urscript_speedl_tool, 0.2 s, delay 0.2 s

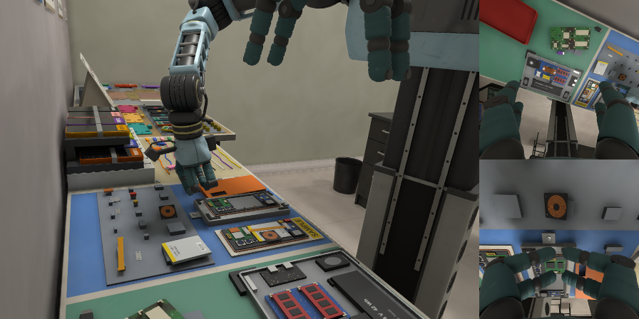R -67 312 669, 16 98 7, -42 0 91, 7, tips 19 -12 109, 19 12 109, -19 11 109, -19 -12 109. L 73 6 321, 0 100 0, -70 0 72, 112, tips 19 66 131, 19 -66 131, -19 -66 131, -19 66 131. Base. Camera 356, 2 32 95, 100 -7 0

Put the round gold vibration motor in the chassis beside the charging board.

speedl(in_tool([0.150, 0.077, -0.003, 0.01, 0.01, 0.01]), a=5) # right
rq_move(237) # right
set_thumb([0.000, 0.000, 0.000]) # right
set_index([0.000, 0.000, 0.000]) # right
set_middle([0.000, 0.000, 0.000]) # right
set_ring([0.000, 0.000, 0.000]) # right
speedl(in_tool([0.000, 0.000, 0.000, 0.00, 0.00, 0.00]), a=5) # left
rq_move(0) # left
set_thumb([0.000, 0.000, 0.000]) # left
set_index([0.000, 0.000, 0.000]) # left
set_middle([0.000, 0.000, 0.000]) # left
set_ring([0.000, 0.000, 0.000]) # left
set_base([0.000, 0.000, 0.00])
